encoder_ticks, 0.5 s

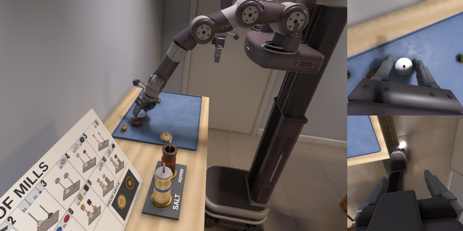R joints 7 10 47 125 -7 -2 1, 266 -212 1064, 0 0 -100, 0 -100 0, 94. L joints 9 87 15 49 75 21 67, 614 203 871, 41 -28 -87, -55 -83 0, 57. Torso joints 924. Base. Camera 347 1103 1431, 9 -85 -52, -98 -16 8
2126,2163,2587,3466,1963,2024,2055,94,2156,3038,2222,2610,2906,2286,2806,57,924,0,0,2048

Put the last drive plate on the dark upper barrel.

2126,2163,2587,3466,1963,2024,2054,94,2155,3067,2209,2590,2899,2286,2814,57,924,0,0,2048
